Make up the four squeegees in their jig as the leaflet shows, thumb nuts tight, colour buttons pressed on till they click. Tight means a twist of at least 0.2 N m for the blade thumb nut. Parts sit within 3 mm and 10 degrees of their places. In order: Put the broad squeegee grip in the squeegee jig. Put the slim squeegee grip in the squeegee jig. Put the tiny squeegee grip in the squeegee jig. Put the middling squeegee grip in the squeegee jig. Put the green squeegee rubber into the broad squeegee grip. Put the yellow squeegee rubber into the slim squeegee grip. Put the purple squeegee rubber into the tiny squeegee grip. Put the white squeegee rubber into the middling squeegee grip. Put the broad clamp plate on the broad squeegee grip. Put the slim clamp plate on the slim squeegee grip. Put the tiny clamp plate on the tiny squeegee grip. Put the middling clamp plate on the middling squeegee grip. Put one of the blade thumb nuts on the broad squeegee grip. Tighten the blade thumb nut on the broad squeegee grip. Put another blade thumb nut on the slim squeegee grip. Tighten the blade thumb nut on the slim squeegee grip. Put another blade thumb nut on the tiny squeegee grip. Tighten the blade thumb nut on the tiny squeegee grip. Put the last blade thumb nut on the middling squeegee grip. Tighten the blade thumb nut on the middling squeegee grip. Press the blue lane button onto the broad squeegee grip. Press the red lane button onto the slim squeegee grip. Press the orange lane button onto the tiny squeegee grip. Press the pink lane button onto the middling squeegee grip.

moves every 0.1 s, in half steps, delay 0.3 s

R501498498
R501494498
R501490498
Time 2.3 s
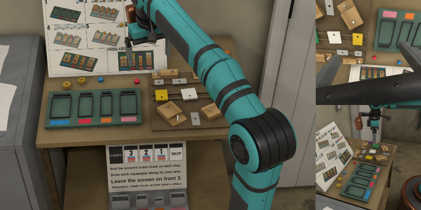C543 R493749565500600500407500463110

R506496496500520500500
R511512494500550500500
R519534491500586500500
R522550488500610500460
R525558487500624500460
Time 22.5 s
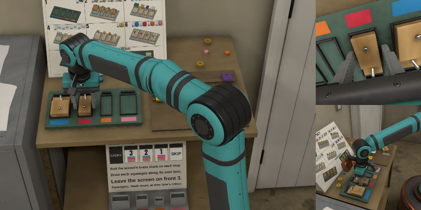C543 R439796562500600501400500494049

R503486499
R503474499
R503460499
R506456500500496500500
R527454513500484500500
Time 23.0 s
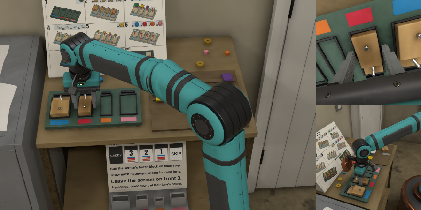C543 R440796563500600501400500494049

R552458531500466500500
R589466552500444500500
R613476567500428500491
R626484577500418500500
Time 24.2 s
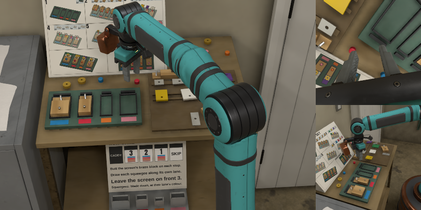C543 R480785588499600500446500416040

R579528548501448498500
R543520527503470499500
R520508510
hold
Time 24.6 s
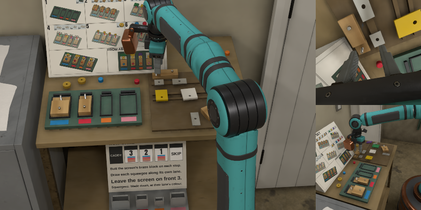C543 R502788601500600500492500400040

R501498498
hold
hold
hold
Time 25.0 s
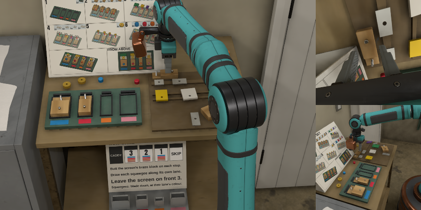C543 R507790605500600500505500400040

R499498497
R497498497
hold
hold
hold
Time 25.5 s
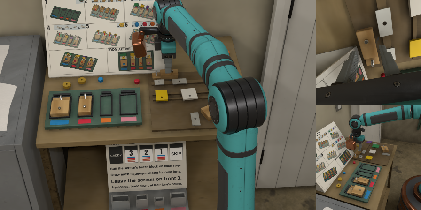C543 R507791605500600501505501400040

R500508500
R500516500
R503524499
R501522498
R502522496
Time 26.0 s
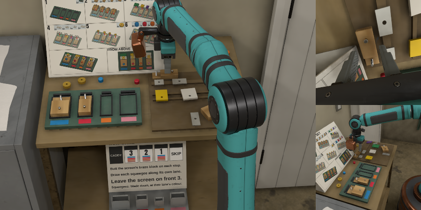C543 R507791605500600501505501400040

R501520498
R501516498
R501512498
hold
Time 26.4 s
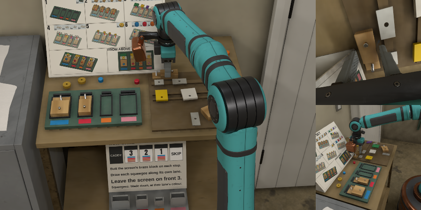C543 R507796605500600501505501400040

hold
hold
R500498500500500500460
hold
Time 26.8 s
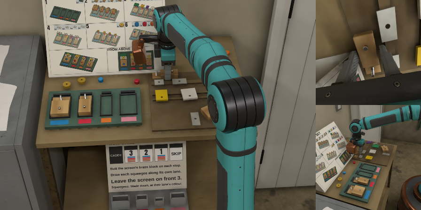C543 R507798605500600501505501400040

hold
hold
hold
hold
hold
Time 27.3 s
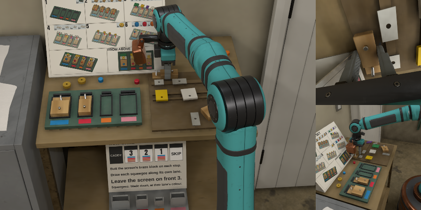C543 R507798605500600500505500400032

hold
R502478496
R496460494500504500500
R475450477500522500500
R447456456499546502500
R417468433500570500500
R400476417499586502500
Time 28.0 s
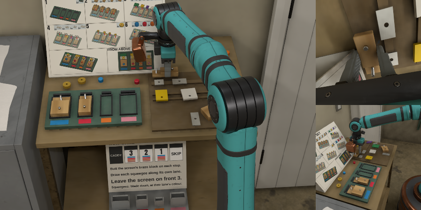C543 R507794605500600501504500400031

R391484409500596500500
R388492405499600502500
R386496405499600502500
R385500406499600502500
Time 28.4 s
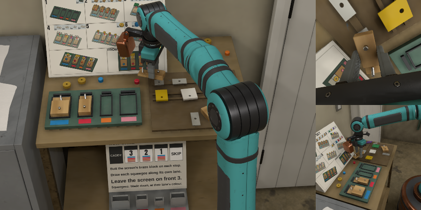C543 R493789593500600500462500407031

R387506407499600502500
R390512411499596502500
R409518423499580502500
R433520442499562502500
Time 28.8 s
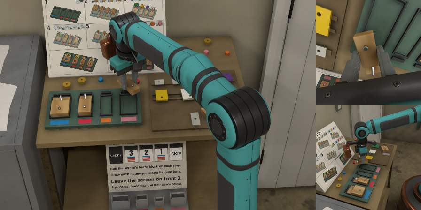C543 R473789577500600500416500446031

R464516467499536502500
R485508485
hold
R503498499500500500500
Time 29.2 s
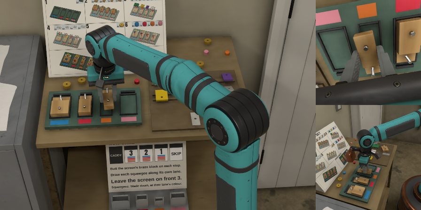C543 R458792565500600500401500486031

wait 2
R503500499
R501504498
R501508498
R501510498
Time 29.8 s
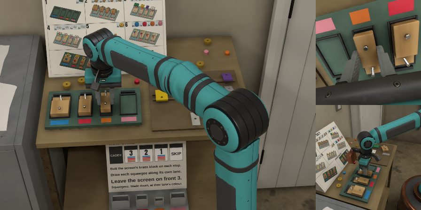C543 R456793564500600500400500494031

R503510499
R503508499
R503506499
hold
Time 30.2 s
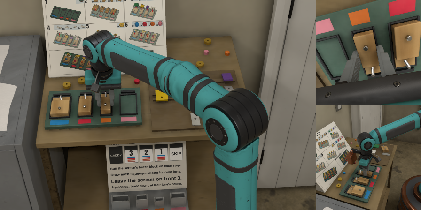C543 R456795564500600500400500493031

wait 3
R503498499
hold
hold
R503500499500500500514
R503498499500500500509
R503498499
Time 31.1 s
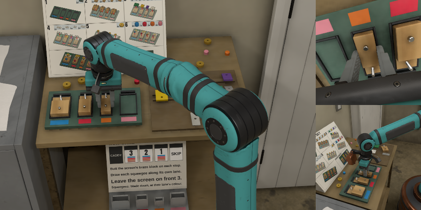C543 R456796564500600500400500494031

hold
hold
hold
R503486499
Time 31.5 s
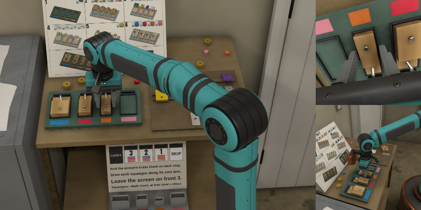C543 R457797564500600500400500494040

R503474499
R503460499
R505456498
R527454498500510500500
R556458495500520500517
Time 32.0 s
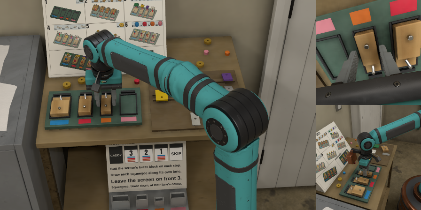C543 R457794564500600500400500494040

R596464494500534500500
R623474491500544500500
R643482490500550500500
R647488490500552500500
